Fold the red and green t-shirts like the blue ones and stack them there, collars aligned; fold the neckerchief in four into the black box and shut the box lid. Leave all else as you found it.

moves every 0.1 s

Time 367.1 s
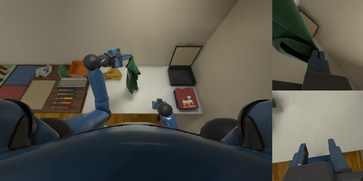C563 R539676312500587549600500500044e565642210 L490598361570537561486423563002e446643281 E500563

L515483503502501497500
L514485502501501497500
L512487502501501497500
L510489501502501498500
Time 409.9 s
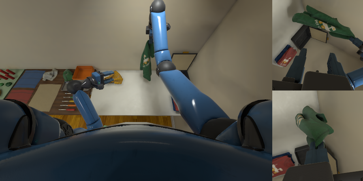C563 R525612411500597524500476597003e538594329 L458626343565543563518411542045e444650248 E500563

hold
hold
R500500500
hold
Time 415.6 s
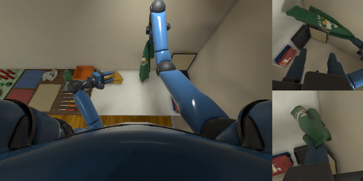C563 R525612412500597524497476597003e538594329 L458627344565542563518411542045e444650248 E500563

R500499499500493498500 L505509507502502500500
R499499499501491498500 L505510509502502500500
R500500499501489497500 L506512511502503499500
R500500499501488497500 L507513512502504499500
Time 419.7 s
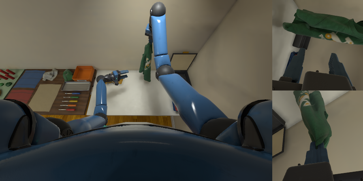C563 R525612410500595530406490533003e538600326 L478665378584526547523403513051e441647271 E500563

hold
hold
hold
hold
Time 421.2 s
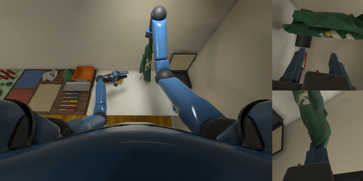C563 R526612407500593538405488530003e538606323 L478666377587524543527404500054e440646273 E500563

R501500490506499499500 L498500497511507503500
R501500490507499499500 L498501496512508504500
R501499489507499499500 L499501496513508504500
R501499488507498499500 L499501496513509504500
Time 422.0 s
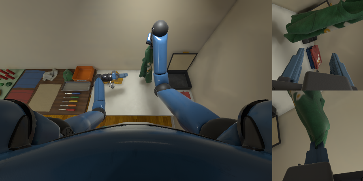C563 R526612398500582557404484523003e538622311 L477667374594520529532417455058e438644279 E500563

R500500488506499499500 L499501497514509503500
R500499489505499499500 L498501498513509503500
R501499490505499499500 L498501498512508502500
R501500490504499499500 L499501499512507501500
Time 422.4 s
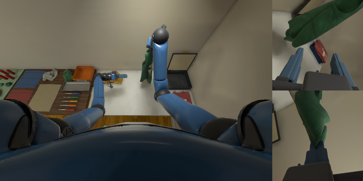C563 R527612393500577564403483520003e539627305 L476667373596519520527429435058e436641284 E500563

R501500490503499500500 L500501499511507501503
R501499490503499500500 L501500499510507500500
R501500489503499499500 L502500500510507500504
R500499488504500499500 L503500500511507500500
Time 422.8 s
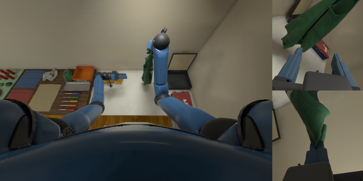C563 R527612389499574567403483518003e539631300 L476668373598516513520441421062e435638290 E500563

R500499488504500500500 L504500500511507500500
R501500488503499500500 L505501500511507499500
R501500487503499499500 L506501500511507499500
R501500487503500499500 L507500500512507500500
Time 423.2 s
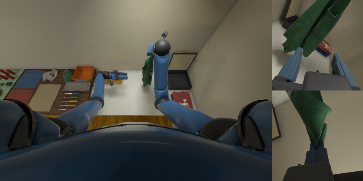C563 R527612383499570571403483516003e540635295 L478668373599513505510456411062e435635296 E500563

R501500488503500499500 L508500500512507500503
R500499488503499500500 L508501500512506500500
R500499488503499500500 L508500501511506499504
R501500489503500499500 L508500500511507499500
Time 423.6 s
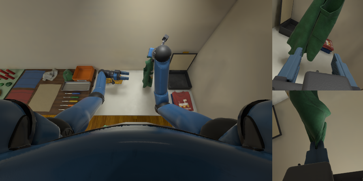C563 R528612379499567574403483515003e540638290 L481669373599513498502471404062e435630302 E500563

R501500490502500499500 L508500501511507500505
R501500490502499500500 L508501501510505500500
R500499491502499500500 L508500501509505500500
R500499491502500499500 L507500500508505500500
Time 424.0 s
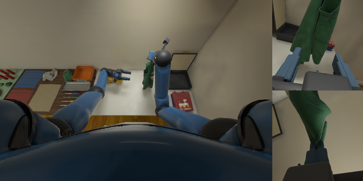C563 R528612374499564577402483513003e541640285 L486669374599513490491488401067e437624309 E500563

R500499492 L506500500507504500500
R500500494501500500500 L505501500506503500500
R501500495501500500500 L504500501505503500503
R501500497501500500500 L503500500503502500500
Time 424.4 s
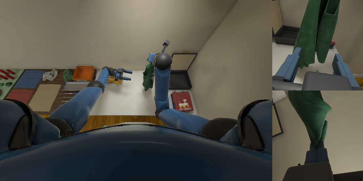C563 R528612371500563578402483513003e541642283 L488669374598514486487497401067e437618315 E500563

R500499498 L502499500502501500500
hold
hold
hold
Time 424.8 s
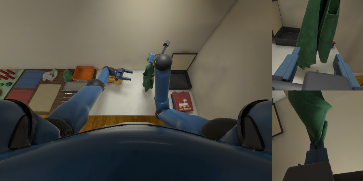C563 R528612370500562578402483513003e541642282 L488669374598514485485500401070e438617316 E500563

L500500500
hold
hold
hold
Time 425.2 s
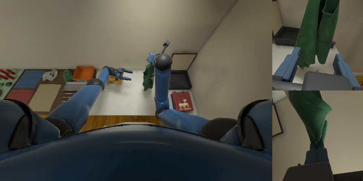C563 R528612370500562578402483513003e541642282 L488669374598514485485500401070e437617316 E500563

hold
hold
hold
hold
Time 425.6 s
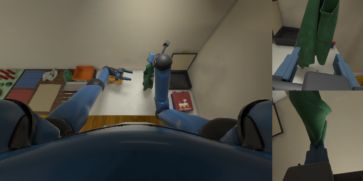C563 R528612370500562578402483513003e541642282 L488669374598514485485500401070e438617316 E500563

hold
hold
hold
hold
hold
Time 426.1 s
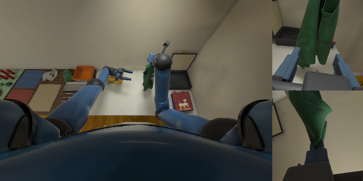C563 R528612370500562578402483513003e541642282 L488669374598514485485500401070e437617316 E500563

hold
hold
hold
hold
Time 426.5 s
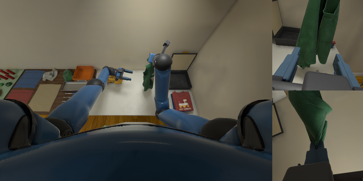C563 R528612370500562578402483513003e541642282 L488669374598514485485500401070e437617316 E500563

hold
hold
hold
hold
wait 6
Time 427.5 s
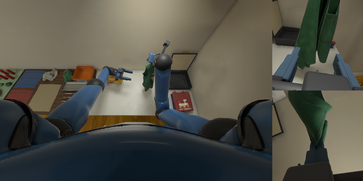C563 R528612370500562578402483513003e541642282 L488669374598514485485500401070e437617316 E500563

L505499497500501500491
L510498494500502500482
L516498491500503500500
L521497488500504500473
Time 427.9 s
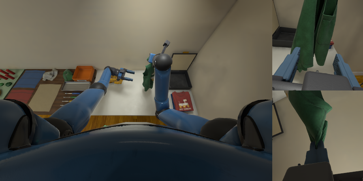C563 R528612370500562578402483513003e541642282 L494668371597514482481500402065e440621312 E500563

L525496487500505500500
L525496487500505500476
L523497488500504499500
R500500500 L520498490
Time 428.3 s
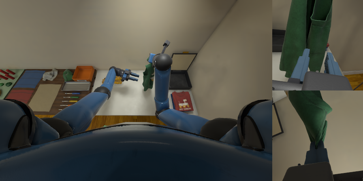C563 R528612370500562578402483513003e541642282 L504667366596514475475500403034e445626308 E500563

L516498494500501500500
L514500495
L512501496
L511501497
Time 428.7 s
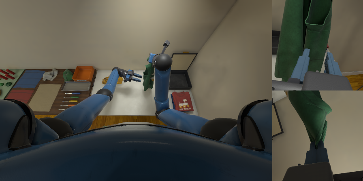C563 R528612370500562578402483513003e541642282 L511667364596514475474500403034e449628305 E500563

L510502497
L510503497
L508503498
L506502498
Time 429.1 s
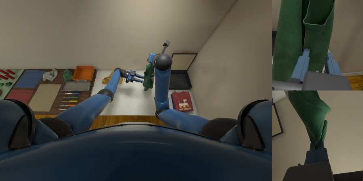C563 R528612370500562578402483513003e541642282 L514668363596514475474499403034e450628305 E500563

L505504498
L504507499
L504509500
L504509499
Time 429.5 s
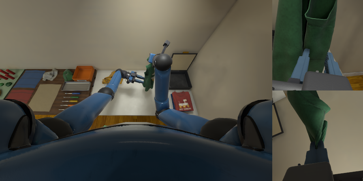C563 R528612370500562578402483513003e541642282 L516672363596514475475500403034e452626307 E500563

L503508499
L501505499
L500502499
hold
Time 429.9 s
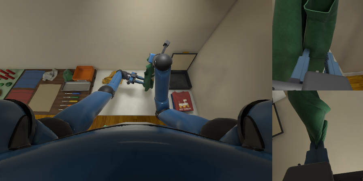C563 R528612370500562578402483513003e541642282 L517674362596514475474500403034e452625309 E500563

L500500500
hold
hold
hold
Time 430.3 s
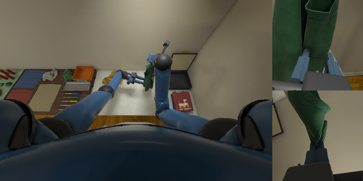C563 R528612370500562578402483513003e541642282 L517674362596514475474500403034e452624309 E500563

hold
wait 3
L497499500
L494499501
L492499502
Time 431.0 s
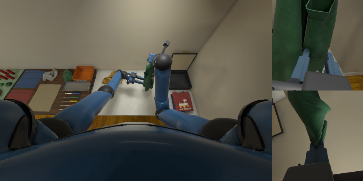C563 R528612370500562578402483513003e541642282 L516674363596514475475500403034e452624309 E500563

L491498503
L491498503
L493498504
L497499504
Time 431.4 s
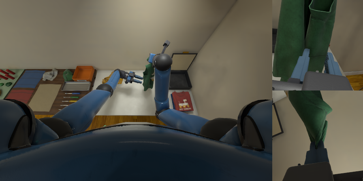C563 R528612370500562578402483513003e541642282 L512673364596514475475500403034e450622312 E500563

L500499504
hold
hold
hold
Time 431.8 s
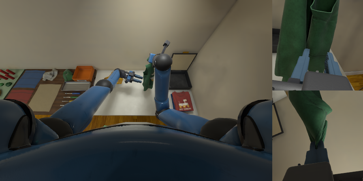C563 R528612370500562578402483513003e541642282 L512673365596514475475499403034e450618315 E500563

hold
hold
hold
hold
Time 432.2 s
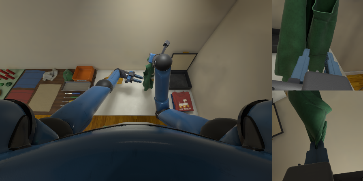C563 R528612370500562578402483513003e541642282 L512673365596514475475500403034e450618315 E500563

hold
hold
hold
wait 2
L501499500
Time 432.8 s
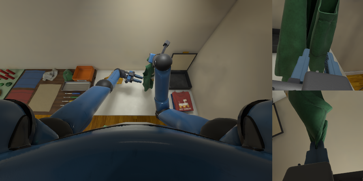C563 R528612370500562578402483513003e541642282 L512673365596514475475500403034e450618315 E500563

L503500500500499500500
L505500500
L506501499500498500500
L507500500500498500500
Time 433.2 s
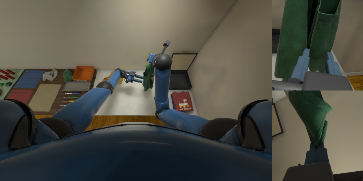C563 R528612370500562578402483513003e541642282 L514673365596514476476500403034e451621312 E500563

L507501499500498500500
L507500500500498500500
L506501499500498500500
L505500500
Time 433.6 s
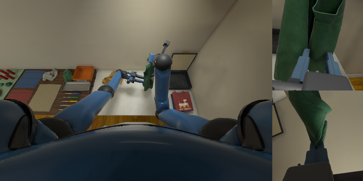C563 R528612370500562578402483513003e541642282 L517673365597514479479500402034e452624309 E500563

L503500500500499500500
L502500500
hold
hold
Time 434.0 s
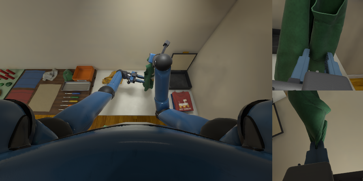C563 R528612370500562578402483513003e541642282 L518673365597514480480500402034e452625308 E500563

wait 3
L500500498500500500495
L501500497500500500490
L502500496
L502500496500500500490
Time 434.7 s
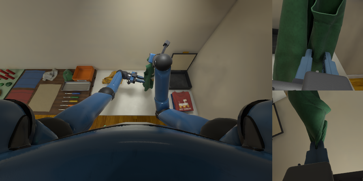C563 R528612370500562578402483513003e541642282 L518674364597514480480500402024e452627307 E500563

L501500497500500500494
L501500499500500500490
L501499499500500500496
L501499499500500500503
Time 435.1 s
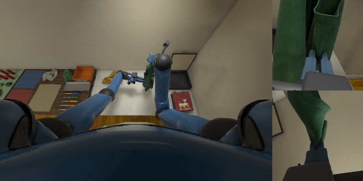C563 R528612370500562578402483513003e541642282 L519674364597514480480499402011e452628305 E500563

hold
hold
L500500500500500499497
L501500499
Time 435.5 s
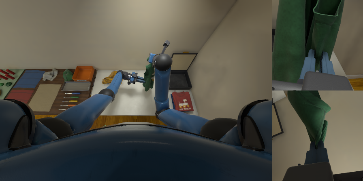C563 R528612370500562578402483513003e541642282 L519674363597514480480500402014e453627306 E500563

L501499499500500500500
hold
L500500500500500500504
hold
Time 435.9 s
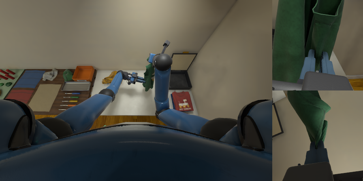C563 R528612370500562578402483513003e541642282 L519674363597514480480499402014e453628305 E500563

hold
hold
hold
hold
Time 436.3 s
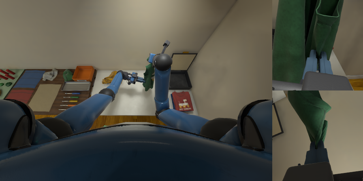C563 R528612370500562578402483513003e541642282 L519674363597514480480499402008e453628305 E500563

L500499499500500500497
hold
hold
hold
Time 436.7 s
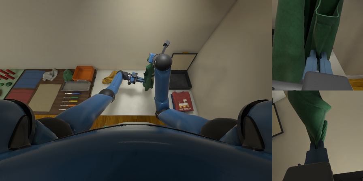C563 R528612370500562578402483513003e541642282 L519674363597514480480499402008e453628305 E500563

L500500500500500500505
L500500500500500500505
L500500500500500500495
hold
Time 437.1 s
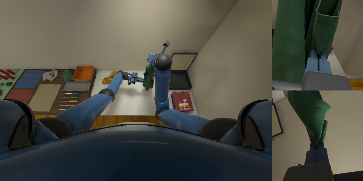C563 R528612370500562578402483513003e541642282 L519674363597514480480499402006e453628305 E500563

hold
hold
hold
hold
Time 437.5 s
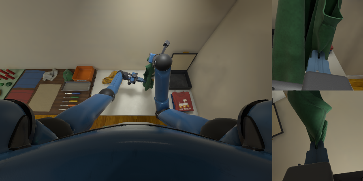C563 R528612370500562578402483513003e541642282 L519674363597514480480499402002e453628305 E500563

hold
hold
hold
hold
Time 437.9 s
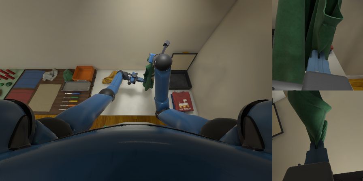C563 R528612370500562578402483513003e541642282 L519674363597514480480499402002e453628305 E500563

hold
hold
hold
hold
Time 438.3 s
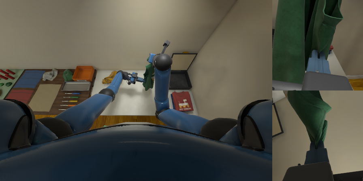C563 R528612370500562578402483513003e541642282 L519674363597514480480499402002e453628305 E500563

hold
hold
L500499500501500501500
R501499500501500501500 L499498500501499501500
R502498501501501502500 L497497501502498502500
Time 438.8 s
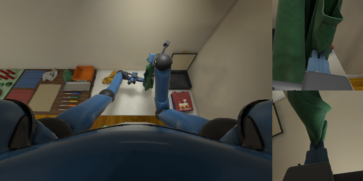C563 R528612371499562579402483513003e541642282 L519673363597515480480500402002e452629304 E500563

R503497501500502503500 L495495502502498503500
R504497501500503504500 L494494502503497504500
R505497502501504504500 L493493503504496505500
R506496503501504505500 L492491504505496505500
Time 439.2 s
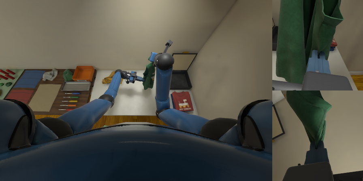C563 R530611371500561579404477517003e542642283 L516671365596522486485504401002e451634297 E500563

R506496503500504506500 L491489504505496506500
R507496504500505506500 L490488504506495507500
R507496504501506507500 L489487505507494508500
R508496504501506508500 L489486506507493508500
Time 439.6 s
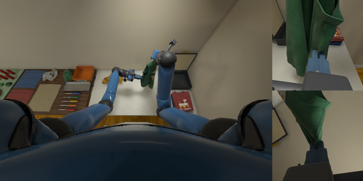C563 R533609373500561579408468524003e543641285 L512666367594533496491511401002e449639290 E500563

R508496504501506508500 L488485506507493509500
R508497505501507508500 L488485506508493510500
R508497505501507509500 L488484507508493510500
R508498505501507510500 L488483508509493510500
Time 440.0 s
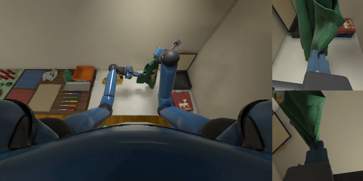C563 R537608376500560580416456533003e545640287 L507659370588547510500522402002e448642285 E500563

R508499505501507510500 L488483508509493511500
R508499505501507510500 L488482508509492511500
R508500505501508510500 L488482508509492511500
R507502505501508510500 L488482508510492512500
